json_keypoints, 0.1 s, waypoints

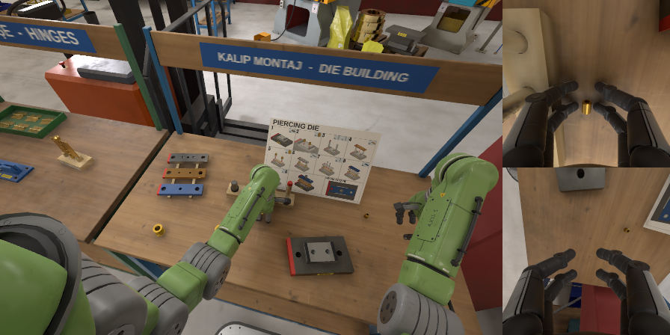R 500 -360 206, 2 -9 -100, 97 25 0, 30, tips 18 -23 147, 18 23 146, -18 23 146, -18 -23 146. L 547 71 17, 8 -5 -100, -100 -3 -8, 23, tips 18 19 146, 18 -20 146, -18 -20 147, -18 19 146. Base. Camera 108 18 819, 62 16 -76, 25 -97 0
{"right": {"points": [497.4, -348.4, 325.3, 475.8, -365.8, 205.9, 524.1, -353.5, 205.8], "thumb": [18.4, -22.8, 146.7], "index": [18.4, 23.0, 146.4], "middle": [-18.4, 23.0, 146.4], "ring": [-18.4, -23.0, 146.4]}, "left": {"points": [536.7, 77.5, 136.1, 525.3, 70.7, 14.9, 568.2, 72.0, 18.4], "thumb": [18.4, 19.4, 146.2], "index": [18.4, -19.7, 146.2], "middle": [-18.4, -19.6, 146.8], "ring": [-18.4, 19.3, 145.9]}, "base": [0.0, 0.0, 0.000]}

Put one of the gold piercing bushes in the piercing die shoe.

{"right": {"points": [497.1, -347.8, 325.3, 475.3, -365.2, 205.9, 523.9, -352.8, 205.8], "thumb": [18.4, -23.1, 147.0], "index": [18.4, 23.4, 146.6], "middle": [-18.4, 23.4, 146.6], "ring": [-18.4, -23.4, 146.6]}, "left": {"points": [537.0, 77.9, 135.4, 525.2, 70.8, 14.2, 568.7, 72.2, 17.7], "thumb": [18.4, 19.5, 146.3], "index": [18.4, -20.5, 146.4], "middle": [-18.4, -20.5, 146.4], "ring": [-18.4, 20.5, 146.4]}, "base": [0.3, 0.2, 0.000]}
